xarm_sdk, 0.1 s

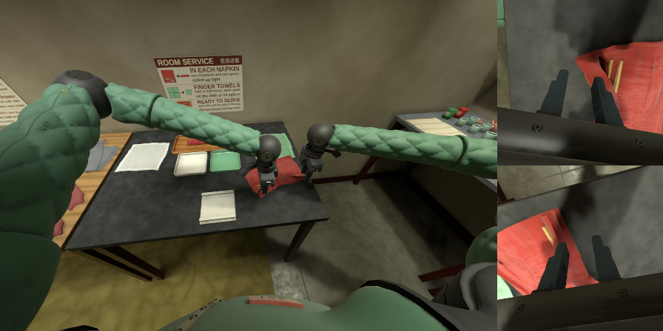R 582 -318 883, 0 0 -100, -100 1 0, 30. L 534 -123 884, 0 0 -100, 100 -1 0, 30. Base. Head -7 46. Camera 143 -15 1435, 69 -8 -72, -12 -99 0
right.set_servo_cartesian([582.1, -317.9, 883.4, 179.9, 0.0, -90.6])
right.set_gripper_position(231)
left.set_servo_cartesian([534.4, -122.9, 883.9, -180.0, 0.3, 89.6])
left.set_gripper_position(233)
base.move(0.0, 0.0, 0.0)
head.move(-7.0, 45.8)

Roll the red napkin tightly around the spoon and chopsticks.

right.set_servo_cartesian([589.8, -315.8, 883.9, 179.8, 0.1, -89.9])
left.set_servo_cartesian([541.4, -123.1, 884.6, -180.0, 0.2, 90.4])
base.move(0.1, 0.2, 0.0)
